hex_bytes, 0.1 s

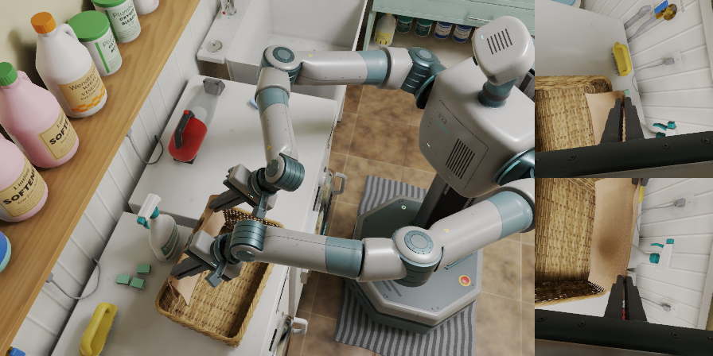R -166 1078 612, -69 72 10, -68 -68 28, 4. L -246 1081 433, -70 71 3, -68 -68 28, 5. Camera 2183, -3 84 54, 100 3 0

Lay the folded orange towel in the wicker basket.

7D77898C67E17FE7FEFFF7C77938DA800800800F68
